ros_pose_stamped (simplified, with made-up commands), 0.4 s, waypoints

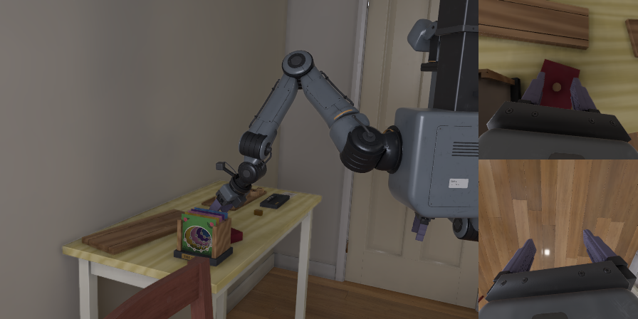R 594 -243 706, 4 14 -99, 95 -30 0, 94. L 288 617 893, 46 45 -76, 70 -72 0, 52. Base. Camera -1152 715 1338, 98 -11 -19, -10 -99 4
right_pose: {position: {x: 0.5944, y: -0.2432, z: 0.7064}, orientation: {x: -0.806, y: -0.588, z: -0.059, w: 0.043}}
right_gripper: {position: 0.0940}
left_pose: {position: {x: 0.2884, y: 0.6169, z: 0.8926}, orientation: {x: -0.870, y: -0.354, z: -0.318, w: 0.129}}
left_gripper: {position: 0.0519}
base: {forward: 0.0000, left: 0.0000, turn_left: 0.000}

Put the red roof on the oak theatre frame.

right_pose: {position: {x: 0.5946, y: -0.2434, z: 0.7065}, orientation: {x: -0.805, y: -0.588, z: -0.059, w: 0.043}}
left_pose: {position: {x: 0.2912, y: 0.6161, z: 0.8826}, orientation: {x: -0.870, y: -0.354, z: -0.318, w: 0.129}}
